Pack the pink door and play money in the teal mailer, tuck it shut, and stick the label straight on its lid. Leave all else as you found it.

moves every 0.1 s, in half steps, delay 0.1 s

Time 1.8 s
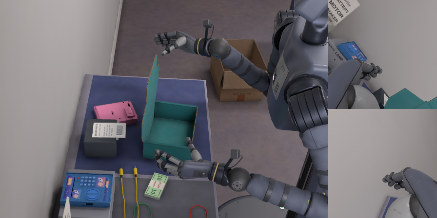C539 R506742647405522478478504597096t515488623i521606624m504606625r487607622l472604602e619782643 L518761531442493581582502558096t515512623i521394624m504394625r487393622l472396602e642772484

hold
B505500503
B518500510
B533501519
B540501523
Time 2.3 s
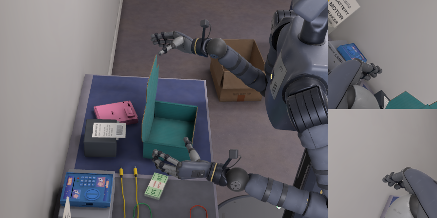C539 R501741645405522476476504597096t515488623i521606624m504606625r487607622l472604602e615782643 L515760529441492580580503559096t515512623i521394624m504394625r487393622l472396602e639772484

L492504498 B536501520
B523500512
hold
hold
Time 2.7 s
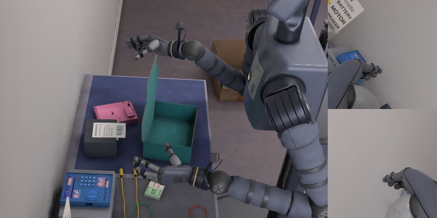C539 R481742638407523471471504596096t515488623i521606624m504606625r487607622l472604602e596782643 L502761524437493577577502563096t515512623i521394624m504394625r487393622l472396602e629772485

hold
hold
hold
hold
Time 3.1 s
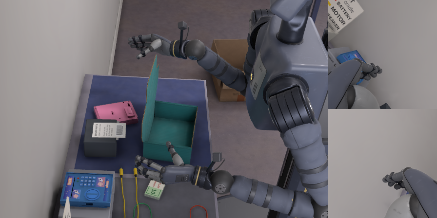C539 R483742639407522471471504596096t515488623i521606624m504606625r487607622l472604602e596782643 L503761524437493577577502563096t515512623i521394624m504394625r487393622l472396602e630772485

hold
hold
hold
hold
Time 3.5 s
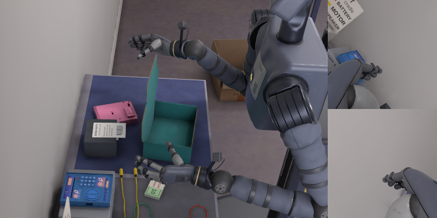C539 R483742639407522471471504596096t515488623i521606624m504606625r487607622l472604602e596782643 L503761524437493577577502563096t515512623i521394624m504394625r487393622l472396602e630772485

Rt500497499i500504498m500501499
Rt500490495i500512494m500508496r500504498l500502499
Rt500482490i500518489m500515491r500509495l499507495
Rt501481487i500520486m500515489r500518488l499513490
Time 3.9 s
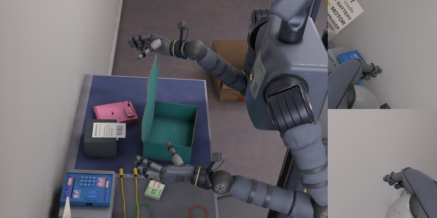C539 R483742639407522471471504596096t515481620i521610622m504611623r487609620l472606602e596782643 L503761524437493577577502563096t515512623i521394624m504394625r487393622l472396602e630772485

Rt503486488i500516487m500515488r500518486l499514488
Rm500511491l498514486
Rt500497496i500504495r500507494
Rt498499499
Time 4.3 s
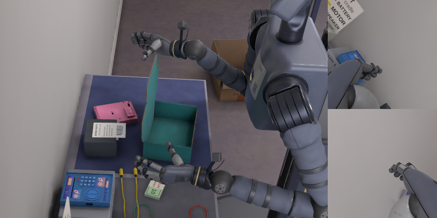C539 R483742639407522471471504596096t518464607i521629608m504629609r487628606l470622587e596782643 L503761524437493577577502563096t515512623i521394624m504394625r487393622l472396602e630772485

Rt498503503i500495504m500496503r500497503l502496504 Lt500497501i500503501m500503500r500503500l500502501
R498502502504496496500t498505505m500495505l502495505 L500502500494502498500t500489501i500511501m500512500r500512500l500509504
R496506502507492490500i500495504m500495504r500495504l501496504 L500504500488506499500t500488501i500511501m500512500r500512500
R492508504511486483500t500504503i500495504m500495504r500495504 L500508502480512497500t500488500i500511500m500512500r500512500
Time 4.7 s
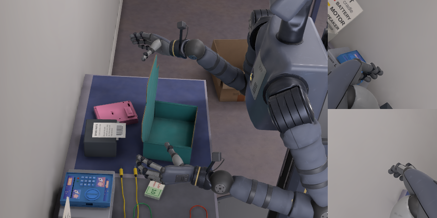C539 R483742639408525470470503595096t515467610i521625611m504626612r487626608l472617592e596781644 L503761524438495578578503562087t515505625i521403626m504402625r487401622l472402605e629772484

R490512505515480479500t500503502m500496503 L500512502472514493500t500497500i500501500m500501500r500505500l501504502
R488514507517478475500t500503502 L498512502468516494500t500484501i500508501m500505500r500505500l501505503
R488514507519478475500t500501501r500499501 L498514504468516494500t500498500i500501500m500501500
R488514507519478475500t500506504i500495503m500498501 L500514504468516494500t500485499i500507500m500505500
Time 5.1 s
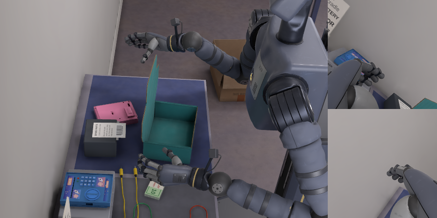C539 R481746640418543461456498590096t515471613i521621615m504622615r487622612l472616594e592776657 L504765525447515583585512552067t515491625i521411626m504409625r488410622l473407608e624767469

R488514507519478473500t500501500i500499500m500499500e472454570 L500512502466516494500t500504499i500498499m500502500
R486512505519476475500i500501499e467452566 L500514502466516494500i500500499
R486514505519476475500t500498499m500501500 L500514504468516496500t500508500
R486516505519478475500 L500514506468518494500
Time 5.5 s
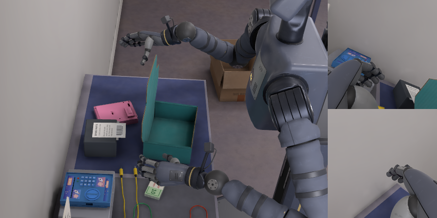C539 R479750640436563456441495580096t514474614i521620615m504621615r487622612l472616594e586767671 L504769526458538582591519537066t515493624i521412625m504412625r488411622l473411609e614758453

R486514505519478475500 L500512506466518494500
R486514505517478475500 L500514504466516494500
R488516505517476475500 L500514504466516494500
R488516503517472483500 L502514506466516496500
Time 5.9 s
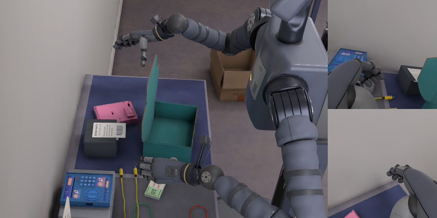C539 R477754642457579457427498569096t515473614i521620615m504622616r487622612l472616594e578758680 L505773527471560574595522520068t515495624i521412625m504412625r488411622l473411609e601748441

R488516501514468493500 L502514506468516496500
R490516499510464499500 L502516504468514494500
R492514496506462506500 L504516504466514494500
R494514494506464508500 L504514506466516494500
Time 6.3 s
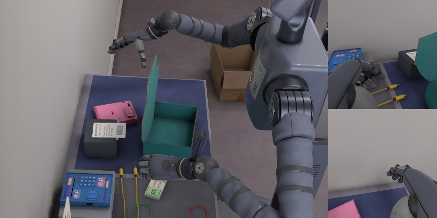C539 R475758641472585456412496547096t515473614i521620614m504622616r487622612l472616594e575753684 L505777527481578559598521504068t515495624i521412625m504412625r488411622l473411609e589740436

R494514494506464508500 L504514506466516496500
R492514494506464508500 L502516506466516496500
R492514494506464508500 L502516508466516494500
R494514492507462510500 L502516506466516494500
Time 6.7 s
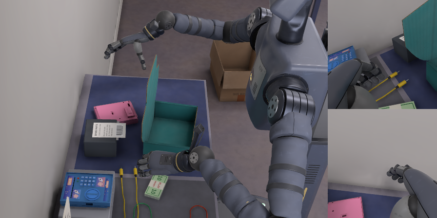C539 R474761640480586454403489521096t515473614i521620614m504622616r487622612l472616594e577749687 L507781527490592538598516487068t515495624i521412625m504412625r488411622l473411609e580740437

R493516490507462510500 L502516506468514494500e455514520
R493514490509464510500 L502516508468514494500
R495514490508464508500 L502518508468514496500
R495516488508464508500 L502530506478510497500
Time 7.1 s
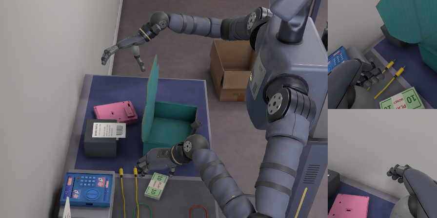C539 R473764638487588454402482492096t515473614i521620614m504622616r487622612l472616594e576747689 L507785528498599515596506473068t515495624i521412625m504412625r488411622l473411609e570743441

R497516486509464510500 L502538504490504499500
R497514484511464509500 L502528502
R497514484511464509500
R497516484511464509500
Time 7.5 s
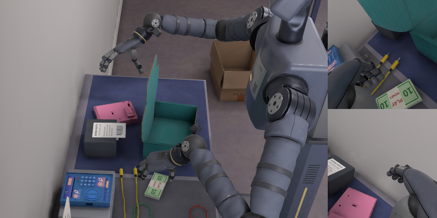C539 R472768635494590457409477465096t515473614i521620614m504622616r487622612l472616594e571747687 L508791529500600507595503470068t515495624i521412625m504412625r488411622l473411609e568747445

R497516486511464509500 L500500500500500500500
R497516484511464509500
R497514484513466511500
R499516482512466509500
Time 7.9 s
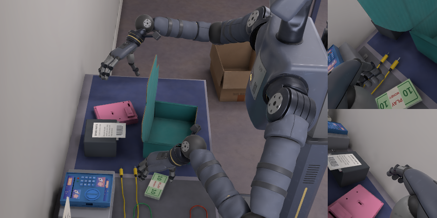C539 R472771632498593463424475440096t515473614i521620614m504622616r487622612l472616594e565749684 L508791529500600507595503470068t515495624i521412625m504412625r488411622l473411609e568747445

R499516484511464509500
R497516484511464509500
R497514484511464509500
R497514484510464507500
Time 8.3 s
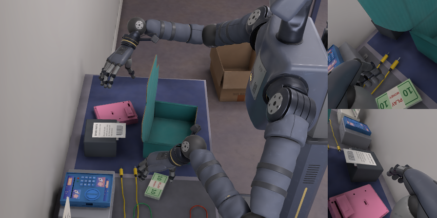C539 R471775628500596471445476420096t515473614i521620614m504622616r487622612l472616594e559749680 L508791529500600507595503470068t515495624i521412625m504412625r488411622l473411609e568747445

R497516484510464507500
R497516484510464507500
R497516484510466507500
R495514484510466507500
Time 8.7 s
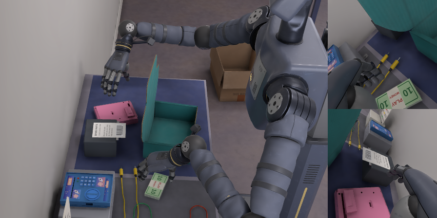C539 R471778625501598479471480406096t515473614i521620614m504622616r487622612l472616594e551749675 L508791528500600507595503470068t515495624i521412625m504412625r488411622l473411609e568747445

R495514484510464507500
R495516484510464507500
R495516486510464507500
R497516486510464507500
